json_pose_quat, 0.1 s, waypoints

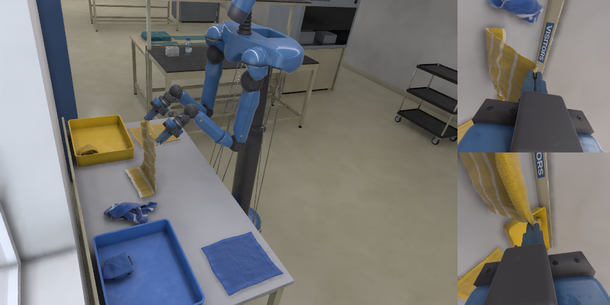R 525 -105 1146, 75 0 -66, 66 0 75, 2. L 523 126 1134, 75 0 -67, 67 1 75, 6. Base. Camera 951 1563 2045, -43 -73 -54, -89 44 11
{"right": {"position": [0.525, -0.105, 1.146], "rotation": [0.289, 0.644, 0.647, 0.290], "gripper": 0.002}, "left": {"position": [0.523, 0.126, 1.134], "rotation": [0.290, 0.643, 0.648, 0.288], "gripper": 0.006}, "base": [0.000, 0.000, 0.000]}

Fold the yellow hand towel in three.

{"right": {"position": [0.489, -0.105, 1.110], "rotation": [0.256, 0.658, 0.660, 0.257], "gripper": 0.000}, "left": {"position": [0.487, 0.126, 1.099], "rotation": [0.257, 0.657, 0.661, 0.256], "gripper": 0.004}, "base": [0.001, 0.000, 0.000]}
